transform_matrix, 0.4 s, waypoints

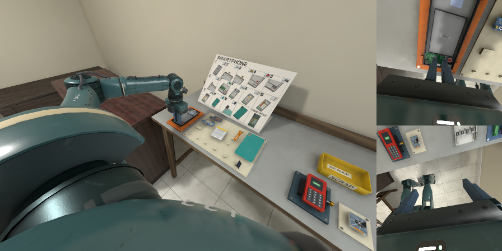R 330 -340 259, 0 0 -100, 0 -100 0, 110. L 431 438 25, 0 -1 -100, 0 -100 1, 12. Base. Camera 91 56 460, 54 49 -68, 67 -74 0
right matrix: 1.000 -0.001 0.000 0.330 -0.001 -1.000 -0.001 -0.340 0.000 0.001 -1.000 0.259; gripper: 0.110
left matrix: 1.000 0.000 0.004 0.431 0.000 -1.000 -0.010 0.438 0.004 0.010 -1.000 0.025; gripper: 0.012
base: 0.000 0.000 0.000

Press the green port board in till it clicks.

left matrix: 1.000 0.000 0.002 0.431 0.000 -1.000 -0.008 0.438 0.002 0.008 -1.000 0.029; gripper: 0.000
